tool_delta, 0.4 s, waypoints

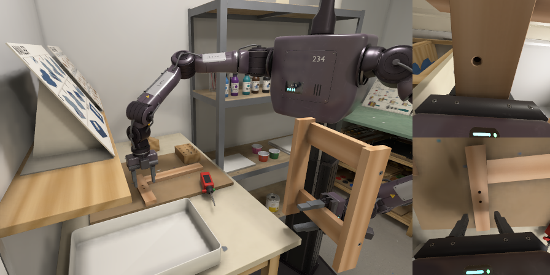R -247 493 802, 0 100 1, 87 0 49, 60. L 262 447 531, -96 -4 -26, 4 -100 3, 59. Base. Camera 574, 0 36 93, 100 1 0

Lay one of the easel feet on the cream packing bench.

R501500550500500500500 L500501500501500500490 B500500500
